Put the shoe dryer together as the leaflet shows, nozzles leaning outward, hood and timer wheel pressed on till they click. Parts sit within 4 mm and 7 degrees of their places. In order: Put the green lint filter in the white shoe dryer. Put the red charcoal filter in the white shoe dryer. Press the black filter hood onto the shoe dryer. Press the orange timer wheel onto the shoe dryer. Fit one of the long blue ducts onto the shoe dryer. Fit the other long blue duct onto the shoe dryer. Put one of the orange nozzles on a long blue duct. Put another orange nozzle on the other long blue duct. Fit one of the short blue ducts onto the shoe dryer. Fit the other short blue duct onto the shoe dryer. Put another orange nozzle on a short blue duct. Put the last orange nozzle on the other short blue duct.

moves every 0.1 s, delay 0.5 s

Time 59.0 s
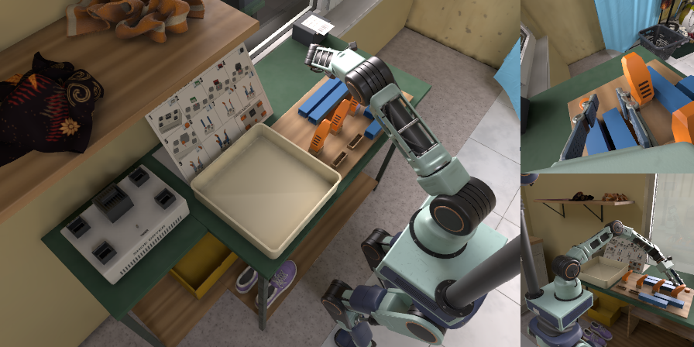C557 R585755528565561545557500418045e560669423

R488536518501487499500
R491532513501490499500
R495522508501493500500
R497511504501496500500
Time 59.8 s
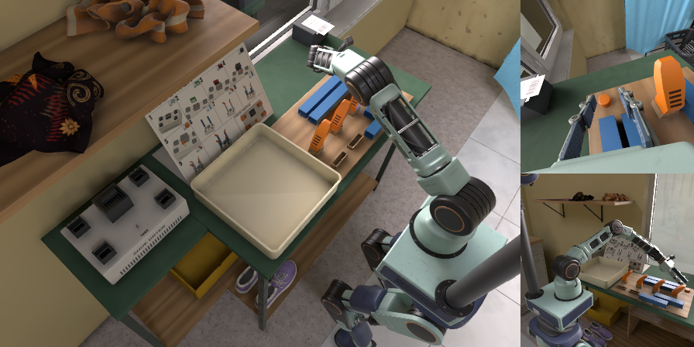C557 R579756538554559560574499433052e560668422

R500506505
R500512509
R503516510
R505515509
R505514508
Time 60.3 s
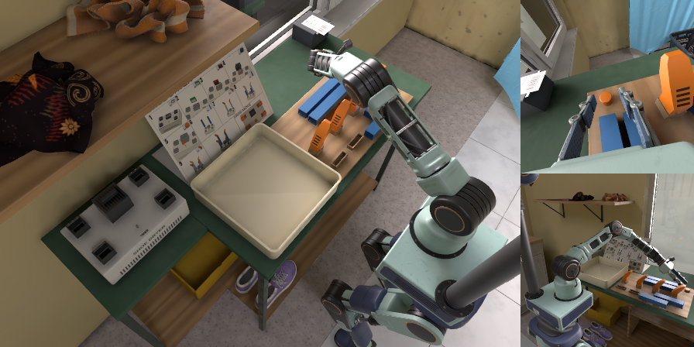C557 R578758538553559561576500435052e559670423

R504512506
R502506503
R501502500
hold
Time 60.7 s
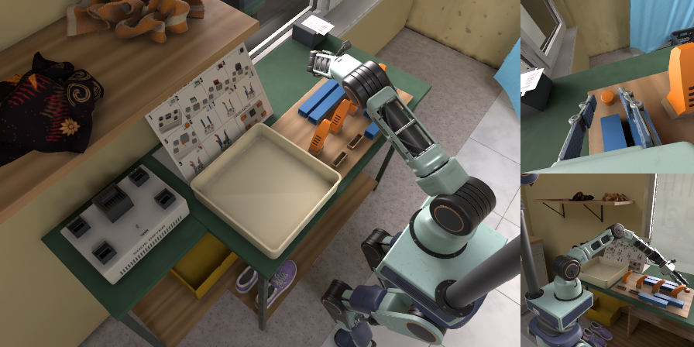C557 R579762541553559561576499435052e560675425

R500499500500500501470
hold
R500500500
hold
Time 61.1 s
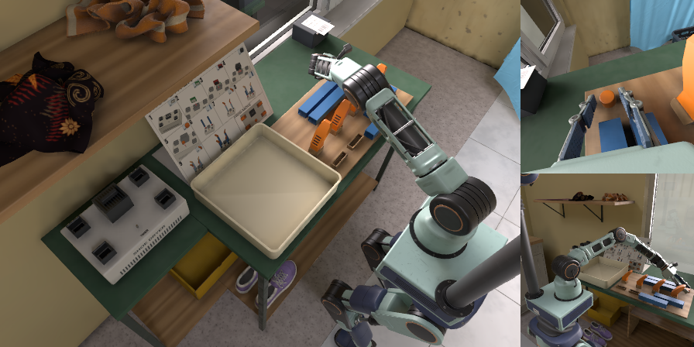C557 R580767544553559561576499435052e561679428

hold
hold
hold
hold
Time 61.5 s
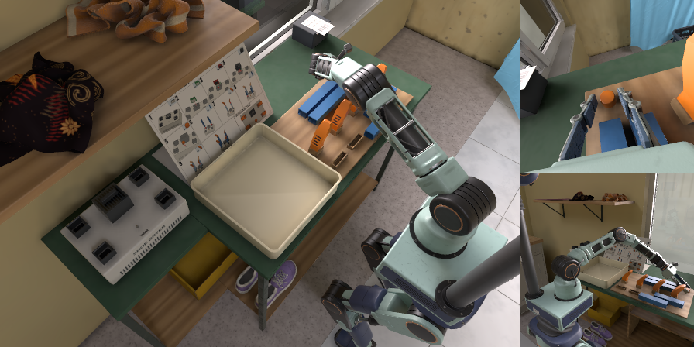C557 R580767544552559561576500435043e561679428

R499489500
R497479498500499500500
R489475489500493500500
R480479479500486500500
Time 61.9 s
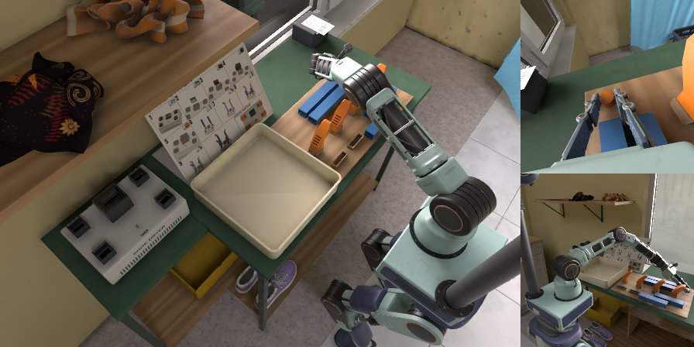C557 R580767544552559561576500435032e561679428

R474484473500483499500e480467463
R471487471500482499500
R471489471500482500500
R474489472499482500500
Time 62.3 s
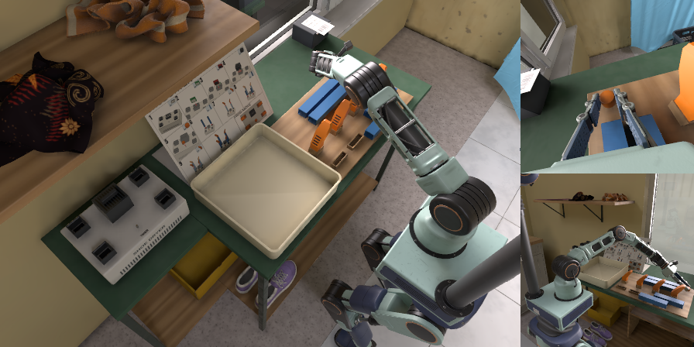C557 R580762543552559562576500435031e561675427

R478492476499485500500
R483494482500489500500
R486496486500491500500
R486495485500490500500
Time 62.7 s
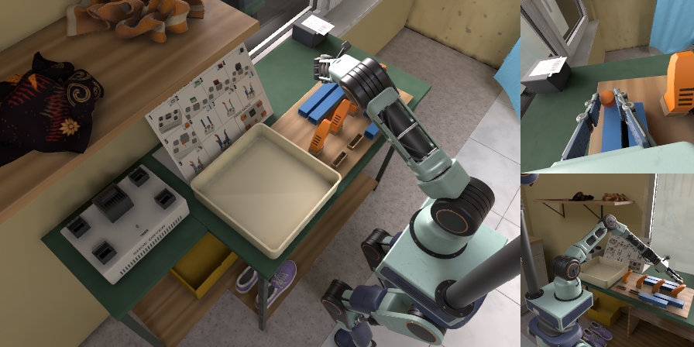C557 R569755533536559573590500456031e553661412

R480495479500487500500e466534458
R472493473501483500500e470534456
R468493469501482500500e479527460
R468495468501481500500
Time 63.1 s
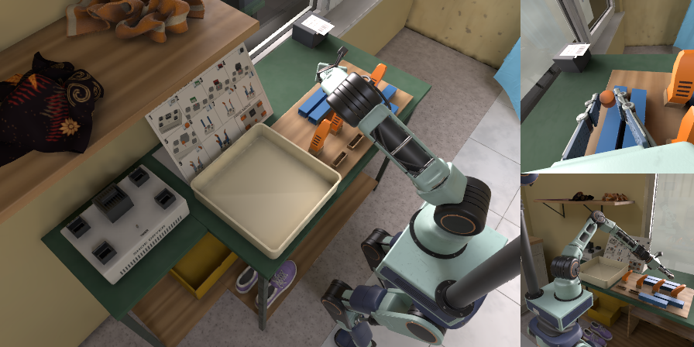C557 R559751523518559579597500478031e543658396

R468498468500481500500
R467499468500481500500
R466499466499480500500e496506477
R466499465500480500500
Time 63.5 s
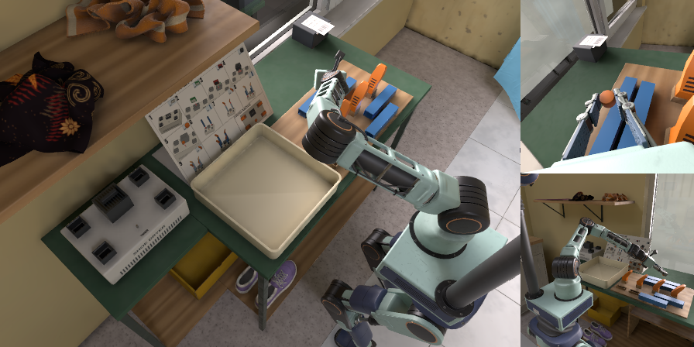C557 R550749513502559580600500498031e530671379

R466499464500481500500
R464498462499481500500e501498480
R463497461499481500500e502497480
R461497460499481500500e503494480
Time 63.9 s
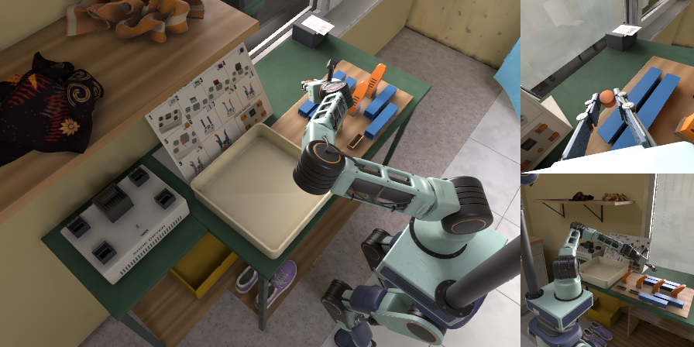C557 R536747499479559578597500526031e525677365

R462496461500483501500e504493480
R461495460500483501500e504494480
R461495458499483500500e505494480
R462495460499485500500e506494480
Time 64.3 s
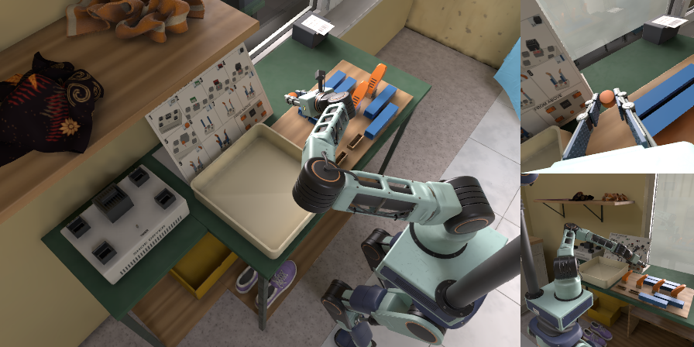C557 R521746483458559569585499553031e525678355

R462495460500486500500e507494479
R461495459500487500500e507496478
R462495459500488500500e508495478
R462495459500489500500e509495479
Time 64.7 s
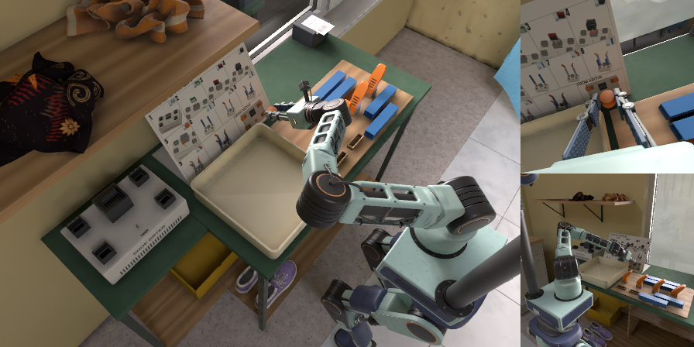C557 R503744465441559555568500573031e526676345

R463495460500490500500e508498480
R462495460499490500500e508498481
R462495460499491500500e508499482
R462495460500492501500e509498481
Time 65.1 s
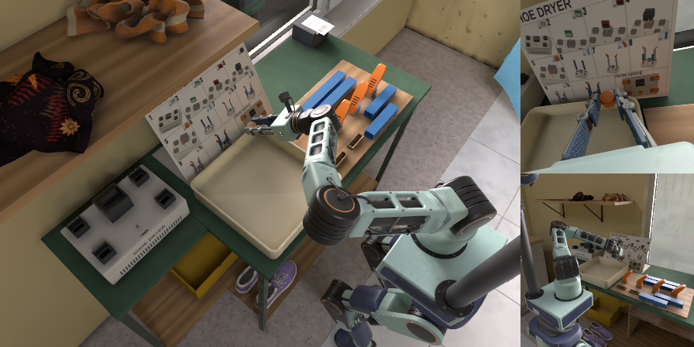C557 R487742448431559541551499586031e529673335

R463494460500494501500e510498481
R463494460500495500500e510499482
R463494460500495500500e509500484
R463494460500495501500e508500486
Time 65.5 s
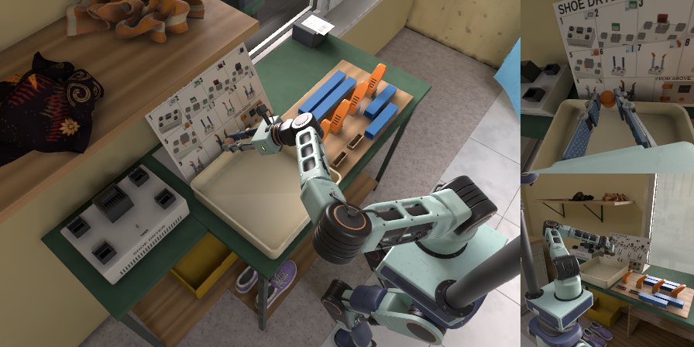C557 R470739430425559530537500593031e533672326

R461495459500496501500e506503488
R462497460500496500500e505503489
R463500460500497500500e504504491
R463501460500498500500e503506492
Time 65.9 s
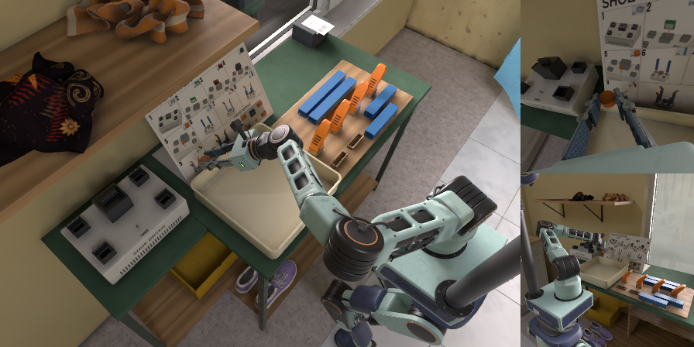C557 R453737412423559522527500596031e537671317

R462501459500498500500e501508494
R463503461e499509496
R465505463500498501500e497511498
R469507467e496511500
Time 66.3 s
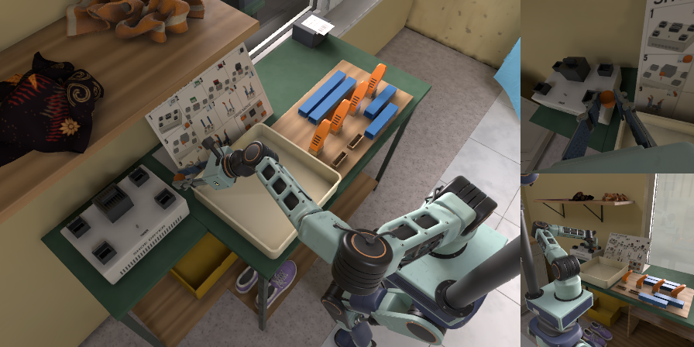C557 R437735394421559517521500598031e540672312

R480511478e496511500
R490512489
R496508497
R499503500
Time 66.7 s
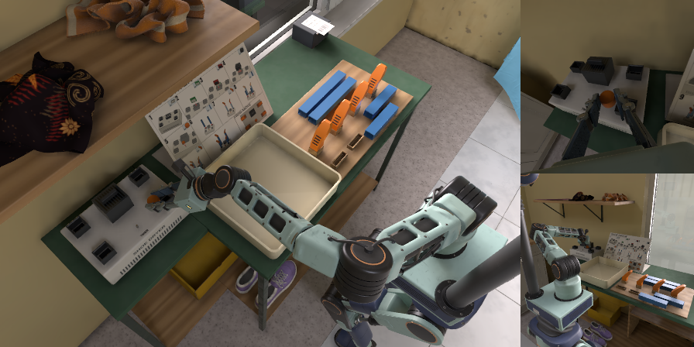C557 R421736377421560515519500598031e540675310

hold
hold
hold
hold
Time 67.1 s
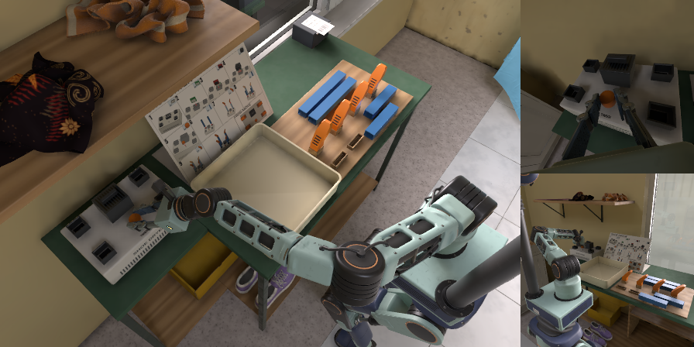C557 R411740366421559514518500598031e538679309

hold
R499504499
R499508499501500500500
R499511499
R499512499
R500513500
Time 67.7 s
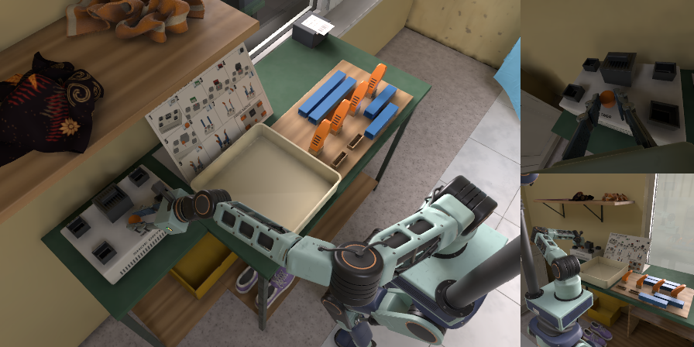C557 R411741366421559514517500598031e538680310

R500512500
R500511500e498510499
R500515500
hold
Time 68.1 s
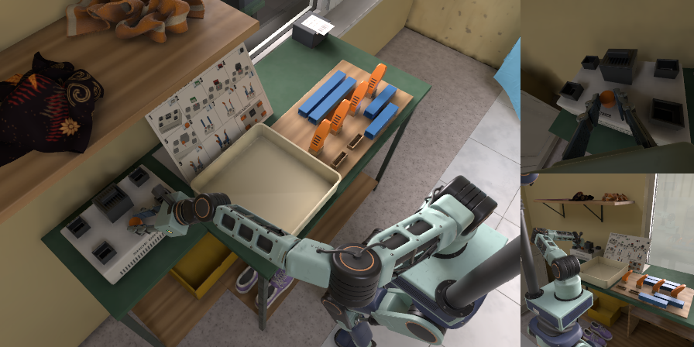C557 R410745366421559515517499598031e538682309

R500515500
hold
hold
R500517500
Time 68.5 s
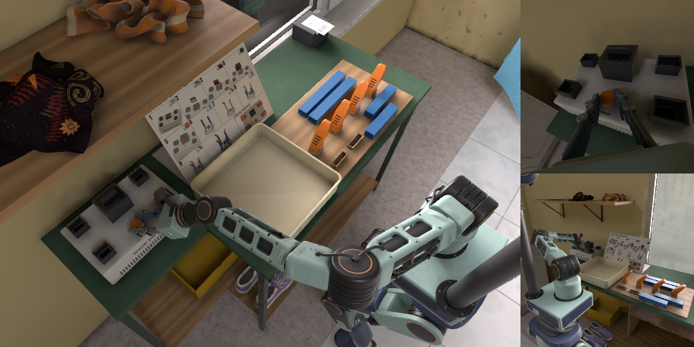C557 R410747366420558515517499598031e537684309

R500520500
R500522500
R499523500
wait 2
R499516500
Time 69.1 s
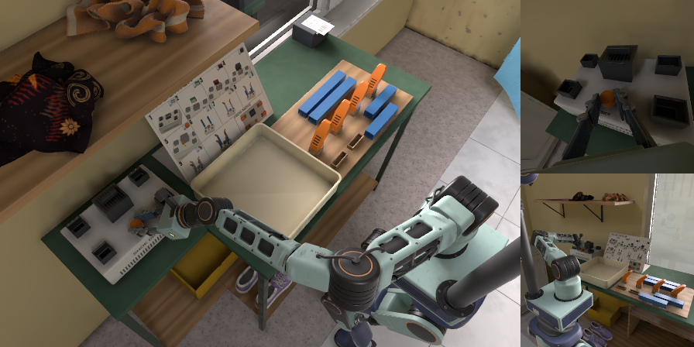C557 R411747366419557515518499598031e537685309

R499510500
R499505500
R500501500500499497516e499498502
R500500500
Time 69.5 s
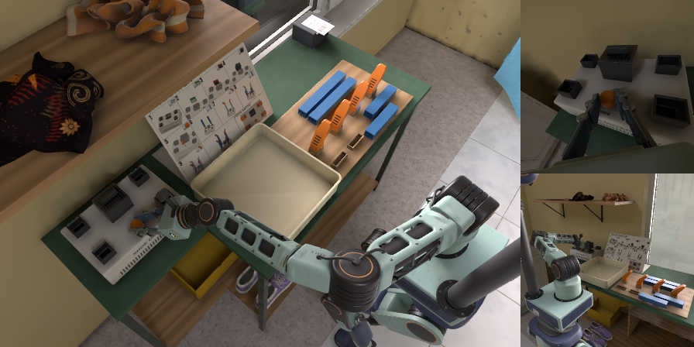C557 R411747366418556515518500598032e537686308

R499499500500500499500
hold
hold
hold
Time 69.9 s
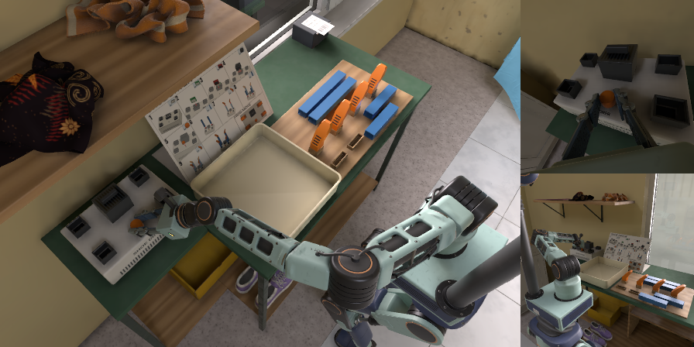C557 R410747366420558515518499598032e537684309

R506491499
R513481499
R522474505503500498500
R528476513507501495500e515481489
R532484525511501492500e512488491
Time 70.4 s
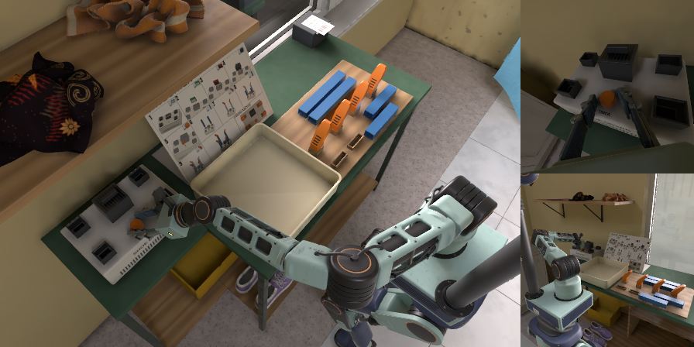C557 R410747366421559515517499598048e537684309

R534495533513500489500e506495495
R535500539514500487500e503497498
R536501539514500486500e501499499
R537502541513500485500e498502501
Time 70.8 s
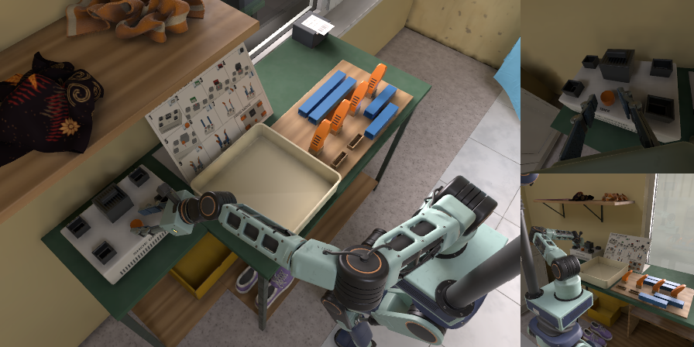C557 R416740366421560515517497598048e541678307

R538503543512500485500e496501504
R538503542511499485500e495501506
R538503541510498484460e493501509
R538504542509498484460e492500511
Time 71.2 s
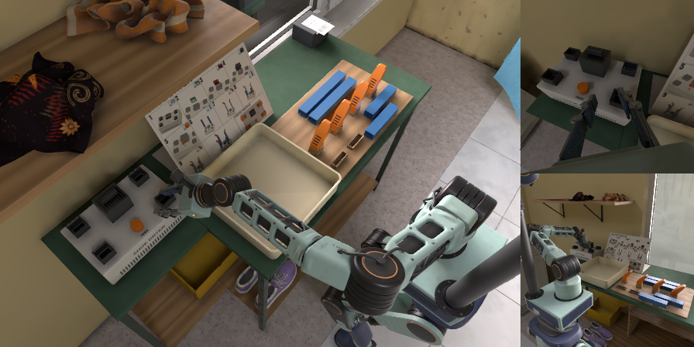C557 R430736379431567527516477596048e544674304

R537504541507498485460e490501513
R538503541506497485462e490501514
R539504541506497484500
R539504542505497484500
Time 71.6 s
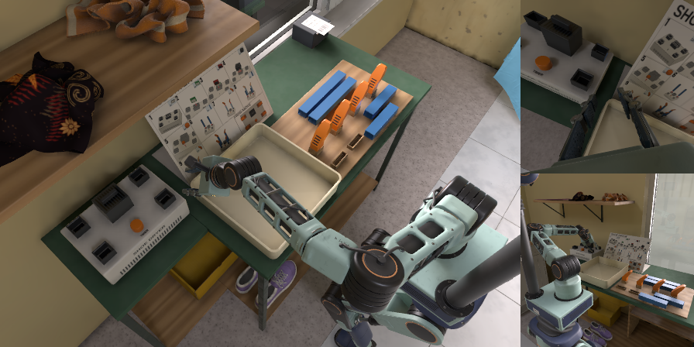C557 R446737397445574540507457590048e543674305

R537503541505496485500e489498521
R538503542504496486500e489500521
R538503541503496486500e488501524
R538503541503496486500e489500525
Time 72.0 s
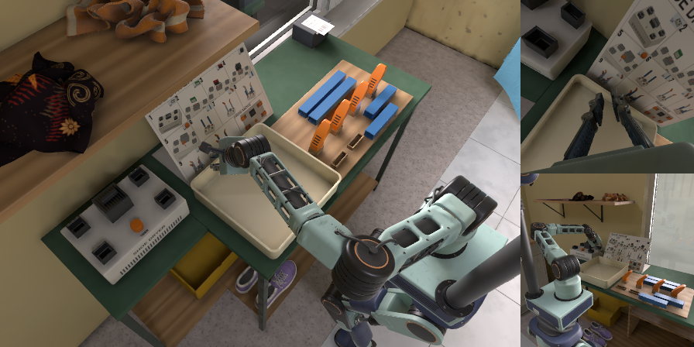C557 R463738415461580547492447584011e540674311

R538503540503496486500e490500525
R539503541503496486500e490501527
R538504542502496486500e490502529
R537505540502495487500e490504530
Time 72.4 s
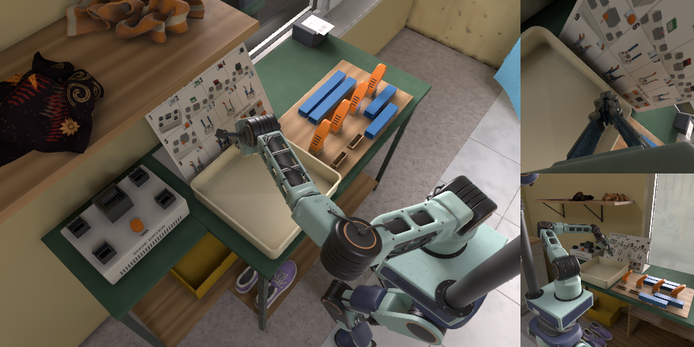C557 R480740433477583551475445580000e535673320

R537506540501495486500e491506531
R537507540501496486500e492507532
R537508540501496486500e492510534
R537509540501496486500e493512535
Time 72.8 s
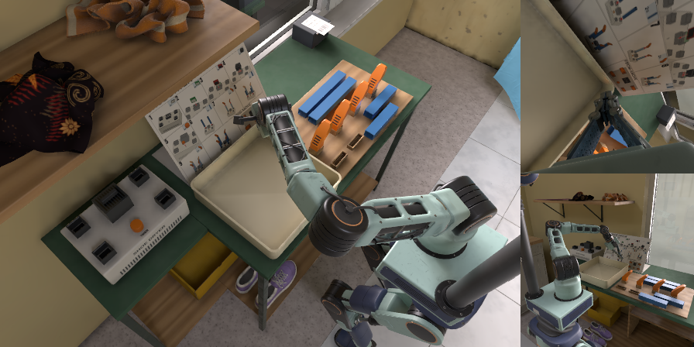C557 R497741452491584553459448575000e530672332

R537510540500496486500e495513537
R537510540499496486500e497513538
R537509540498496486500e498516539
R537510540498496486500
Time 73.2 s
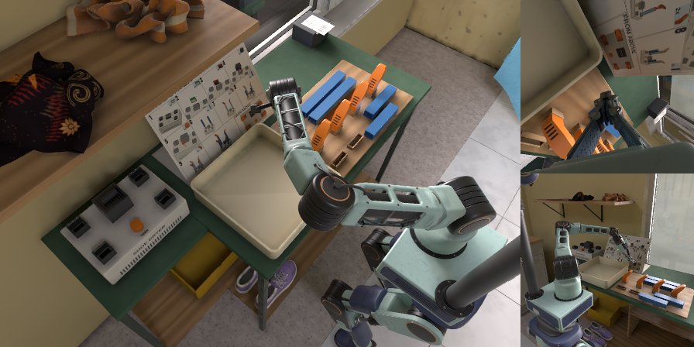C557 R513743469505584554444458571000e527674346

R537510540497497485500
R535510538497497486500
R530509533497497488500
R522507524497498491500
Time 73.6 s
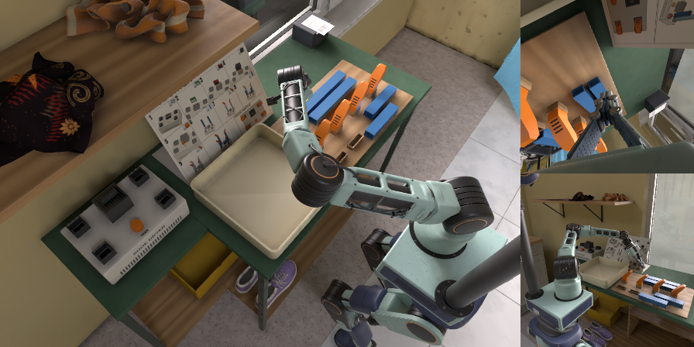C557 R529748487520582554432472568000e524680362

R515506516498499494500e505512519
R507504508e502508508
Re500503502
hold
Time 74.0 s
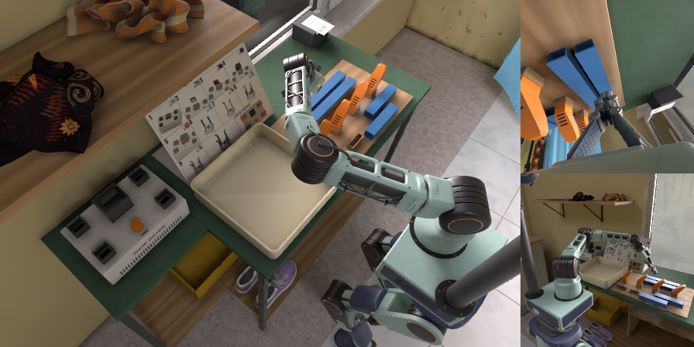C557 R545752504535578551425491565000e526687381

R500500499500500500500
hold
hold
hold
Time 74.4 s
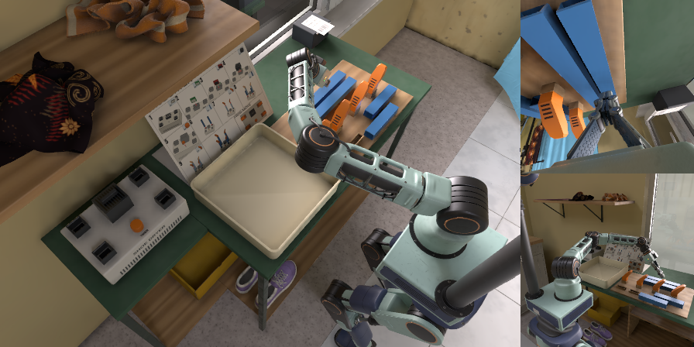C557 R553755512542576549423501564000e528692390

R500507501
R500515501
R500515501
R499511501
R496505503
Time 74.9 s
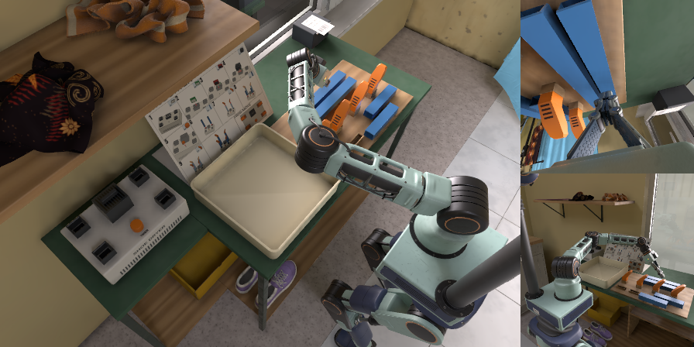C557 R553755512542576549423501564000e528692390

R493504506
R491504508
R491503508
R493497507
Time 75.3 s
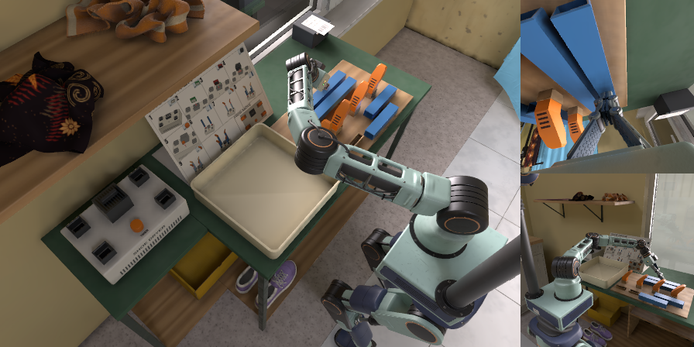C557 R553760512542576549423501564000e528694391

R497492505
R502488505
R505490505500500500540
R505495503500500500540
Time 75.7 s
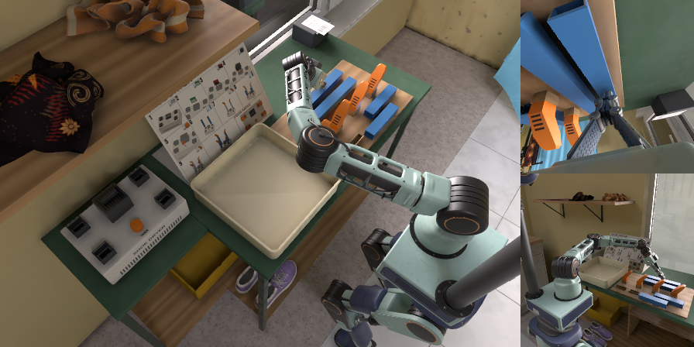C557 R550760515542576550423501564000e529696393

R502499501500500500540
R500500500500500500540
R500500500500500500531
hold
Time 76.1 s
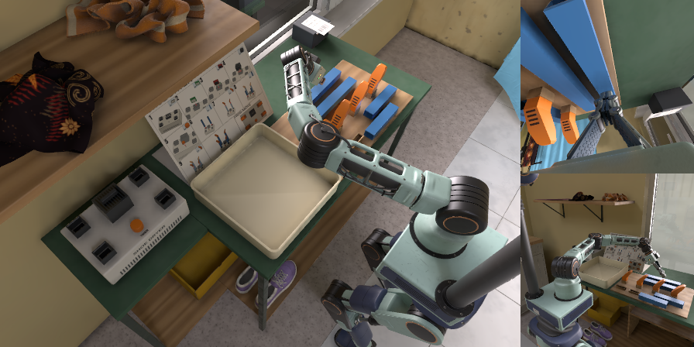C557 R549757517542576549423501564000e530694396

hold
hold
hold
hold
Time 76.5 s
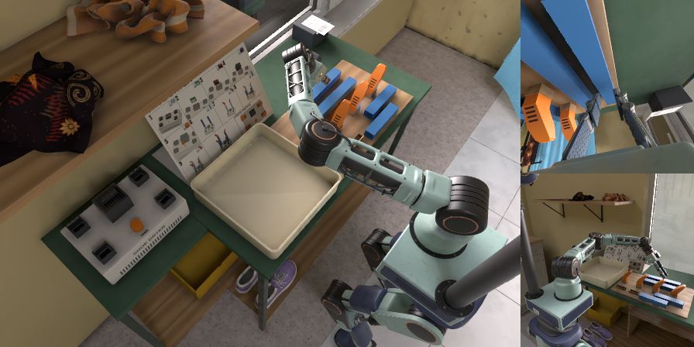C557 R550756518542576549423501564037e531694396

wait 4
R502506502500499500500e500505500
R504512505501498500500e500507502
R506516507501498500500e501507504
R506515506e502507506
R505513506e502509506
R503510505
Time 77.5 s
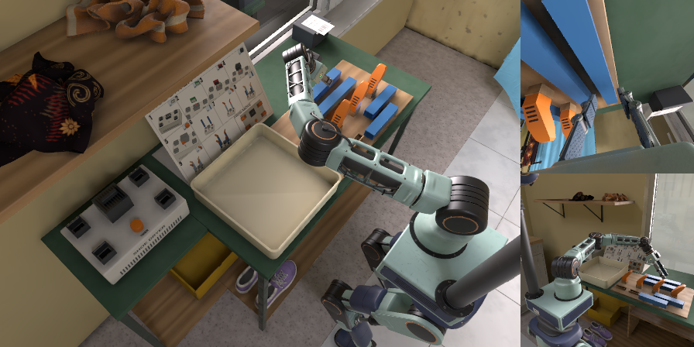C557 R550756518542576549423501564048e531693396

R502506503
hold
hold
R500499500500500500476
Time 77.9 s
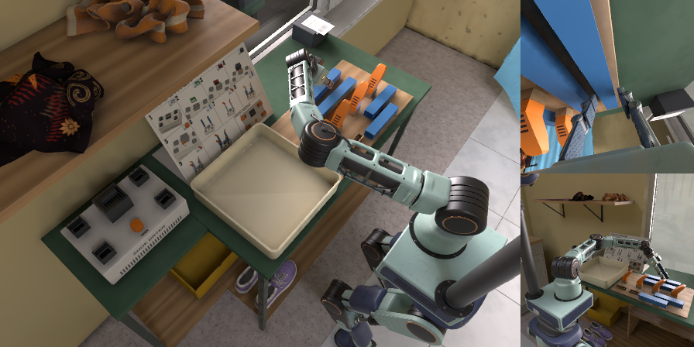C557 R552762520541576551422500562048e531697398

hold
hold
hold
hold
